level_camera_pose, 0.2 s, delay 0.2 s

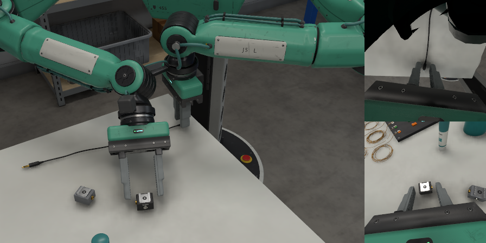R -64 555 502, 12 64 -76, -99 1 -15, 47. L 6 561 728, 2 100 2, -41 -1 91, 20. Camera 583, 1 62 79, 100 -1 0
R484639375512564424401501485047 L501640432502600502459499591020

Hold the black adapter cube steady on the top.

R484641374512564424401501485042 L501642432502600502459499591020
